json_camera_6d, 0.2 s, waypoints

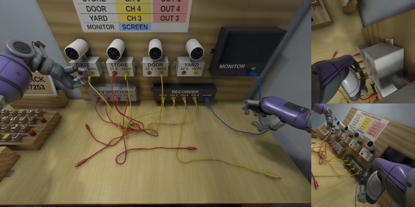R 308 52 434, -21 40 89, -43 -86 29, 12, tips 17 28 107, 17 67 108, 6 43 74, -10 40 66. L -276 -115 566, 93 -11 35, 18 -70 -69, 0, tips 17 -35 106, 19 -55 109, 7 -45 63, -10 -43 56. Base. Head 0 43. Camera 514, 0 -74 -68
{"right": {"position": [0.308, 0.052, 0.434], "rotation": [-0.881, 0.320, -0.349, -0.427, -0.857, 0.290], "gripper": 0.012, "thumb": [0.017, 0.028, 0.107], "index": [0.017, 0.067, 0.108], "middle": [0.006, 0.043, 0.074], "ring": [-0.010, 0.040, 0.066]}, "left": {"position": [-0.276, -0.115, 0.566], "rotation": [-0.319, -0.708, 0.630, 0.178, -0.698, -0.694], "gripper": 0.000, "thumb": [0.017, -0.035, 0.106], "index": [0.019, -0.055, 0.109], "middle": [0.007, -0.045, 0.063], "ring": [-0.010, -0.043, 0.056]}, "base": [0.000, 0.000, 0.000], "head": [-0.001, 0.742]}

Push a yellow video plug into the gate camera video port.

{"right": {"position": [0.308, 0.052, 0.434], "rotation": [-0.881, 0.320, -0.349, -0.427, -0.856, 0.291], "gripper": 0.012, "thumb": [0.017, 0.027, 0.107], "index": [0.017, 0.067, 0.108], "middle": [0.006, 0.043, 0.074], "ring": [-0.010, 0.040, 0.066]}, "left": {"position": [-0.277, -0.114, 0.565], "rotation": [-0.319, -0.708, 0.630, 0.178, -0.697, -0.694], "gripper": 0.000, "thumb": [0.020, -0.049, 0.099], "index": [0.022, -0.040, 0.099], "middle": [0.007, -0.044, 0.063], "ring": [-0.010, -0.042, 0.055]}, "base": [0.000, 0.000, 0.000], "head": [-0.001, 0.742]}
